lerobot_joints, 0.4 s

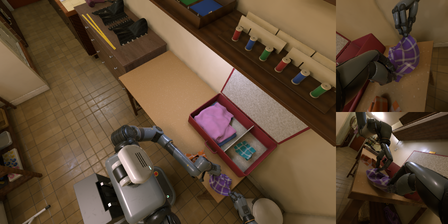R joints 22 70 -60 66 -8 71 56, 493 -322 50, 11 59 -80, 26 76 60, 0, tips 17 41 124, 24 51 125, 6 45 124, -14 43 56. L joints 35 12 -66 97 12 -69 44, 472 -155 40, -2 -1 -100, -81 59 1, 0, tips 17 -40 124, 25 -58 123, 6 -49 125, -13 -42 57. Torso joints 658. Base. Camera 132 -132 1218, 24 40 -88, 86 -51 0
{"right_j1.pos": 22.3, "right_j2.pos": 70.0, "right_j3.pos": -60.1, "right_j4.pos": 66.1, "right_j5.pos": -7.6, "right_j6.pos": 70.8, "right_j7.pos": 55.5, "right_grip.pos": 0, "right_thumb_x.pos": 17.1, "right_thumb_y.pos": 41.0, "right_thumb_z.pos": 124.1, "right_index_x.pos": 23.8, "right_index_y.pos": 50.6, "right_index_z.pos": 125.0, "right_middle_x.pos": 5.6, "right_middle_y.pos": 45.1, "right_middle_z.pos": 123.6, "right_ring_x.pos": -13.5, "right_ring_y.pos": 42.5, "right_ring_z.pos": 56.2, "left_j1.pos": 35.1, "left_j2.pos": 11.6, "left_j3.pos": -65.8, "left_j4.pos": 96.8, "left_j5.pos": 12.5, "left_j6.pos": -69.2, "left_j7.pos": 44.5, "left_grip.pos": 0, "left_thumb_x.pos": 17.0, "left_thumb_y.pos": -40.1, "left_thumb_z.pos": 123.6, "left_index_x.pos": 24.6, "left_index_y.pos": -58.3, "left_index_z.pos": 122.9, "left_middle_x.pos": 5.6, "left_middle_y.pos": -49.0, "left_middle_z.pos": 124.9, "left_ring_x.pos": -13.5, "left_ring_y.pos": -41.8, "left_ring_z.pos": 56.9, "t1.pos": 658.4, "forward.pos": 0.0, "left.pos": 0.0, "turn_left.pos": 0.0}

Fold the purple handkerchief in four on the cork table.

{"right_j1.pos": 17.9, "right_j2.pos": 80.9, "right_j3.pos": -57.0, "right_j4.pos": 81.5, "right_j5.pos": -5.0, "right_j6.pos": 58.3, "right_j7.pos": 66.0, "right_grip.pos": 0, "right_thumb_x.pos": 22.1, "right_thumb_y.pos": 76.9, "right_thumb_z.pos": 105.0, "right_index_x.pos": 21.8, "right_index_y.pos": 30.3, "right_index_z.pos": 115.2, "right_middle_x.pos": 5.6, "right_middle_y.pos": 30.5, "right_middle_z.pos": 113.9, "right_ring_x.pos": -13.4, "right_ring_y.pos": 42.4, "right_ring_z.pos": 56.5, "left_j1.pos": 35.0, "left_j2.pos": 11.5, "left_j3.pos": -64.5, "left_j4.pos": 101.6, "left_j5.pos": 11.6, "left_j6.pos": -75.1, "left_j7.pos": 46.5, "left_grip.pos": 0, "left_thumb_x.pos": 21.7, "left_thumb_y.pos": -74.4, "left_thumb_z.pos": 105.6, "left_index_x.pos": 23.9, "left_index_y.pos": -46.6, "left_index_z.pos": 118.1, "left_middle_x.pos": 5.6, "left_middle_y.pos": -31.2, "left_middle_z.pos": 114.2, "left_ring_x.pos": -13.4, "left_ring_y.pos": -43.4, "left_ring_z.pos": 56.2, "t1.pos": 658.4, "forward.pos": 0.0, "left.pos": 0.0, "turn_left.pos": 0.0}
